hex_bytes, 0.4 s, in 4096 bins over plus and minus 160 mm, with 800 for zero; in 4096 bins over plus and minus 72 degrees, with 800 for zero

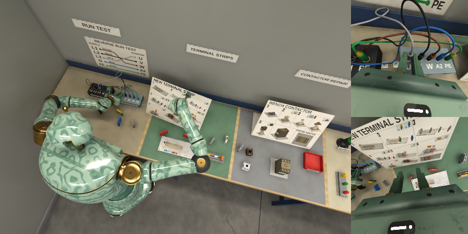R 60 1101 554, 2 92 38, 93 13 -35, 34. L -352 1336 787, 36 57 74, 90 1 -44, 13. Base. Camera 1415, 3 91 42, 100 -4 0

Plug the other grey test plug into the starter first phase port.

800800800800800800B0F792802849800800800FF9800800800
